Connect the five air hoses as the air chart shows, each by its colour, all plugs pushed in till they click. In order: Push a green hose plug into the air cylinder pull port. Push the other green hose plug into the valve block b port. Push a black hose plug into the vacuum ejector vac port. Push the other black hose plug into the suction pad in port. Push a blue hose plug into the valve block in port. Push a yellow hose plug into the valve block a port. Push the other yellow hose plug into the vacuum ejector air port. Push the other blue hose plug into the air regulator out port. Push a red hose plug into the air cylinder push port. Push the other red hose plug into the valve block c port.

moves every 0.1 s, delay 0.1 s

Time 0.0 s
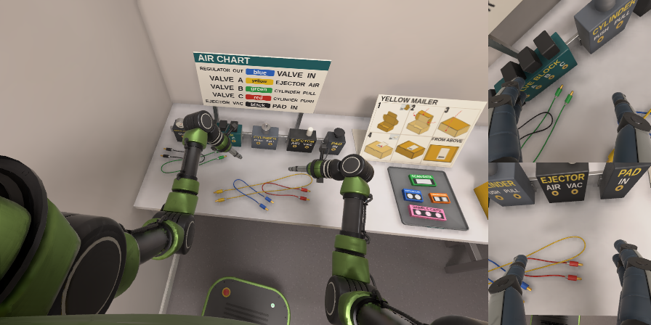C557 R565695364502587549600502493126t500425646i512574647m488574647e560657252 L483694397515583554566533433126t500575645i512426647m488426647e452653293

R500499499 L500499499
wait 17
Rt500501500i500499500m500499500 L500500498t500499500i500501500m500501500
R499500498502500500500t500509500i500491500m500491500 L499501495502500499500t500491500i500509500m500509500
R498501497505500500500t500512500i500488500m500488500 L498502490505499498500t500488500i500512500m500512500
R496502496509500499500t500511500i500489500m500489500 L497505483509498497500t500489500i500511500m500511500
R496503495513500499500t500510499i500490499m500490499 L495507476512497495500t500489500i500511500m500511500
R494504495517500498500t500511500i500489500m500489500 L494510467512496494500t500489500i500511500m500511500
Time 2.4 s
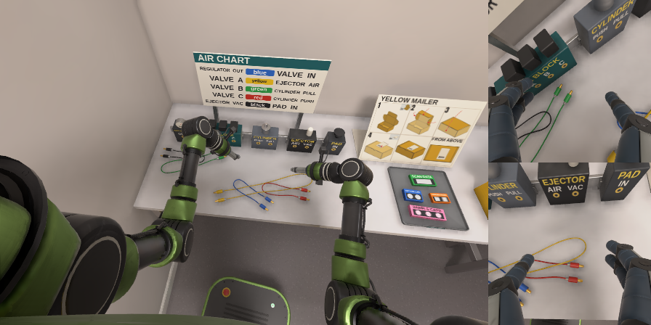C557 R564695364502584553600502493107t500437646i512561647m488561647e559658250 L483696394516579559568535435108t500563646i512438647m488438647e451655288

R493506494519500499500t500511500i500489500m500489500 L492511462510495494500t500489500i500511500m500511500
R489508492516500499500t500512500i500488500m500488500 L493511464507496494500t500489500i500511500m500511500
R486510491511499501500t500511498i500489497m500489497 L494509471505497496500t500489498i500511497m500511497
R485511492507499501500t500511493i500489492m500489492 L496506482t500489494i500511493m500511493
R487510493505499501500t500512487i500488486m500488486 L499503491501499499500t500488488i500512487m500512487
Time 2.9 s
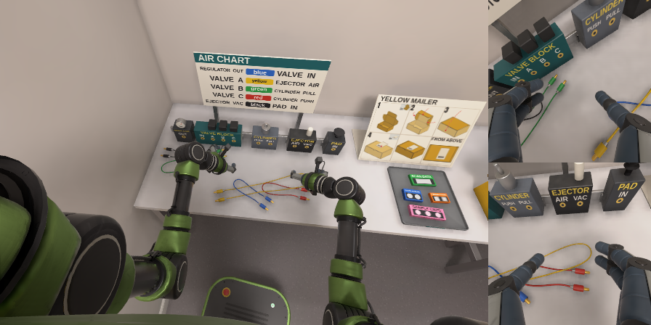C557 R560698362503572569600502494073t500454645i512544645m488544645e557660239 L480699383518571568574536443074t500546645i512455646m488455646e449659270

R491507495t500512486i500488487m500488487 Lt500488485i500512486m500512486
Rt500511490i500490491m500490491 L500500498t500489489i500511490m500511490
Rt500506498i500496499m500496499 Lt500497499i500502499m500502499
Rt500501498i500499499m500499499 Lt500490496i500507497m500507497
R500500498t500502499i500499499m500499499 Lt500500499i500502499m500502499
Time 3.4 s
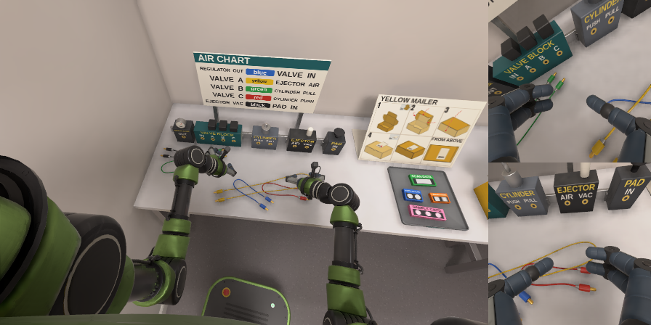C557 R557700361502570572600503495043t500470631i512530632m488530632e556660235 L480700381518570569574536444045t500532632i512470632m488470632e449660267

Lt500491494i500509495m500509495
L500499499t500502500i500499500m500499500
hold
hold
R499499498 L500498498
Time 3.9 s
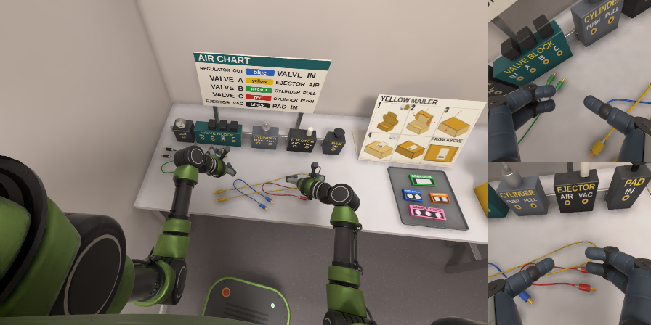C557 R557700361502570572600503495040t500471630i512528631m488528631e556660235 L480700381518570569574536444038t500528629i512473630m488473630e449660267

hold
hold
R500499499
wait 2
B504500503
B514499512
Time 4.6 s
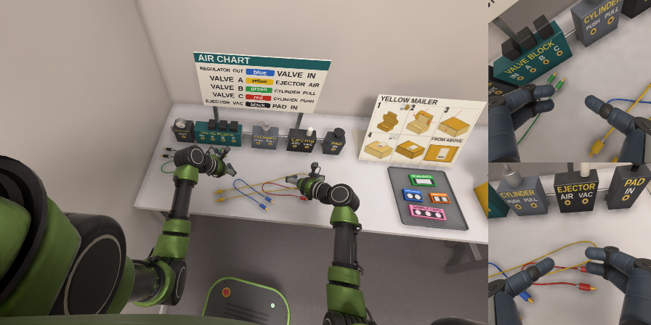C557 R557700361502570572600503495040t500471630i512528631m488528631e556660235 L480700381518570569574536444040t500529630i512472630m488472630e449660266

B527498524
B537498533
B542498537
B539498534
B529498526
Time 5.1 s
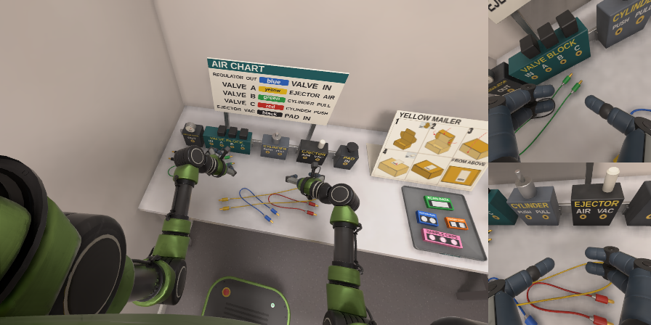C557 R557700361502570572600503495040t500471630i512528631m488528631e556660236 L480700381518570569574536444040t500529630i512472630m488472630e449660267

B515499514
hold
hold
hold
hold
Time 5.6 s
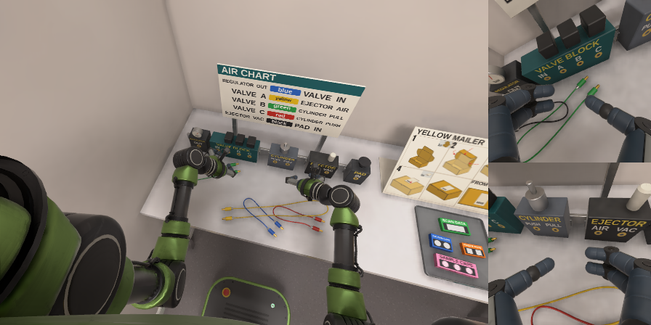C557 R557700360502570572600503495040t500471630i512528631m488528631e556660234 L480699380518570569574536444040t500529630i512472630m488472630e449660265

hold
hold
hold
hold
hold
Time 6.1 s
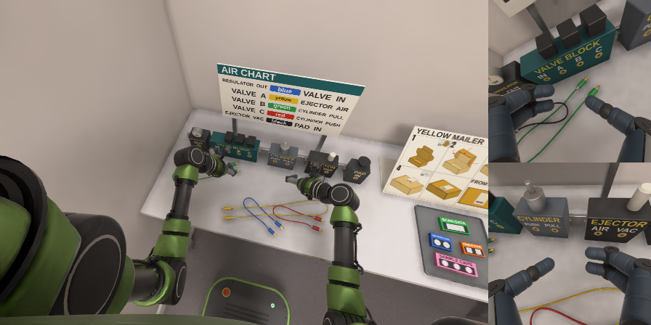C557 R557700360502570571600503495040t500471630i512528631m488528631e555660234 L480700380518571569574536443040t500529630i512472630m488472630e448660265

hold
hold
hold
R504500496500499498500 L502504500500502501500
R508499491500498496500 L503509499500504503500
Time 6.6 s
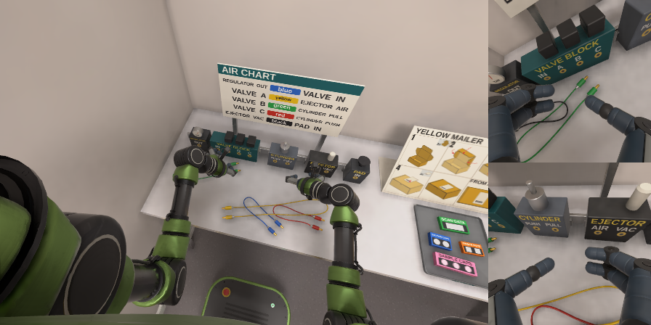C557 R557700361502570572600503495040t500471630i512528631m488528631e556660235 L480700381518570569574536444040t500529630i512472630m488472630e449660267

R513499486499495493500 L505514499500508506500
R516499484499493489500 L507518499501511509500
R519500483498490486500 L508521500503514512500
R521500481498489483500 L509524500505516514500
R522500480498488482500 L509525500505518515500
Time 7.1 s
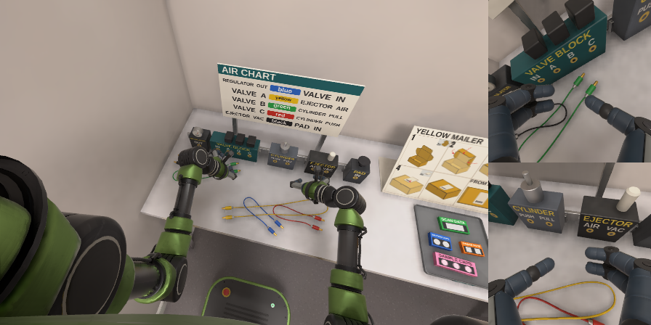C557 R562700356504570571600493502040t500471630i512528631m488528631e555660233 L482706381519571567565543437040t500529630i512472630m488472630e449660269

R523500479497487481500 L509525499503519515500
R522499480497488482500 L509524500498520513500
R520499482497490484500 L509522501493520511500
R517500485497493488500 L507519502490518507500
R513500488498495492500 L506516501489515505500
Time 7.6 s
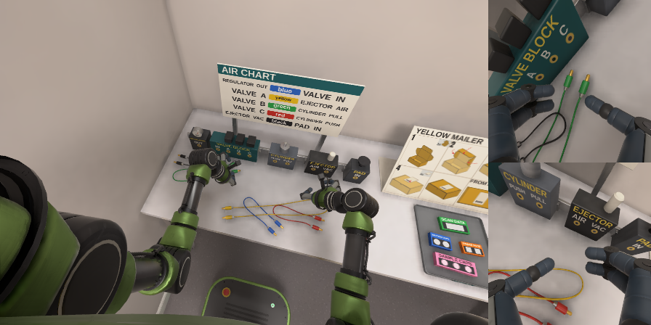C557 R571700349510571570593469518040t500471630i512528631m488528631e555660231 L486716381523574563537553424040t500529630i512472630m488472630e451659274

L505513501490511503500
R504499495 L504510500493508502500
L503507499
L501503499498502500500
hold
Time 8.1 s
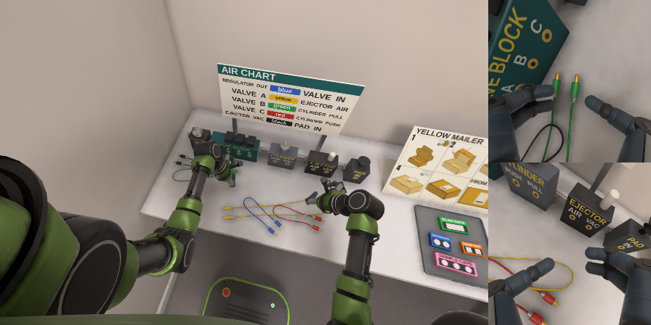C557 R574700345511571569590463523040t500471630i512528631m488528631e554660230 L488721381528582551522546414040t500529630i512472630m488472630e452657284

hold
hold
R503500498500501499500 L501505502493502499500t500496500i500504500m500504500
R507499497 L501510504486503497500t500495500i500505500m500505500
R512499496500502498500 L502514506480504496500t500495500
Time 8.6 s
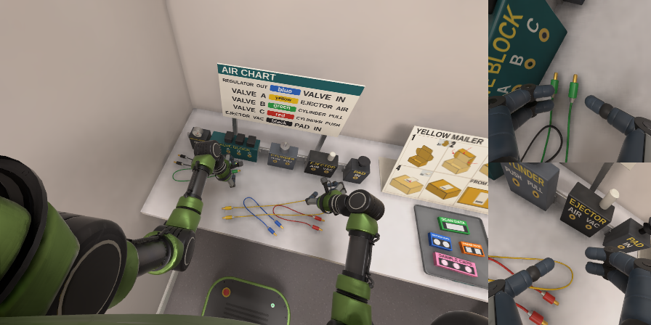C557 R574700345512571569590463523040t500471630i512528631m488528631e554660230 L488722381529583548522544413039t500529630i512472630m488472630e453656286

R517499496500503498500 L501516505478505496500t500495500i500505500m500505500
R519499495499504498500 L501514504481504496500t500495500i500505500m500505500
R520499495499504498500 L500510501486503497500t500495500i500505500m500505500
R517499495 L500505500491502498500t500495500i500505500m500505500
R513499496 Lt500496500i500505500m500505500
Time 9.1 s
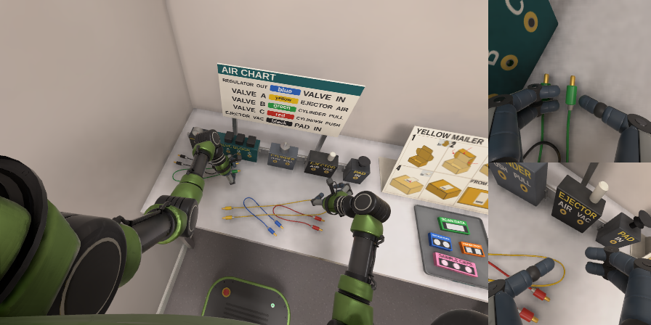C557 R580700344516572568590461520040t500471630i512528631m488528631e554660229 L489728383535590525518519404023t500520629i512480630m488480630e454648304

R508499497500501499500 Lt500496501i500505500m500505500
Lt500496501i500505500m500505500
Lt500496500i500505500
Lt500495500i500505500m500504500
Lt500499500i500501500m500504500
